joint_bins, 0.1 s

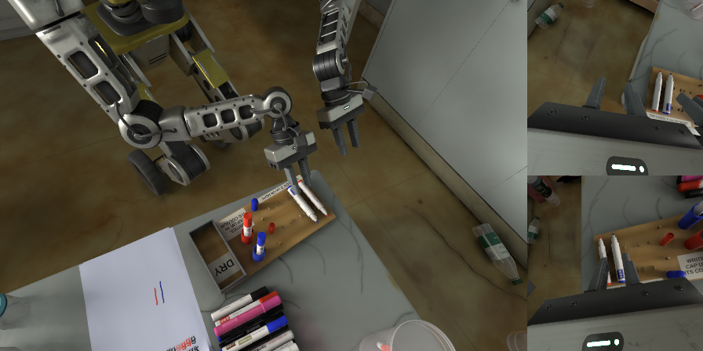R joints 26 -3 -51 84 -15 -84 -117, 495 6 86, 61 -12 -78, -20 -98 0, 25. L joints 44 45 -71 105 22 -59 -121, 513 171 109, 63 -10 -77, -16 -99 0, 34. Torso joints 136. Base. Camera 650 -323 670, -35 41 -85, 71 70 4

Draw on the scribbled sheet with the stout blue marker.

128 128 128 126 128 130 128 58 128 128 128 128 128 128 128 80 128 128 128 128
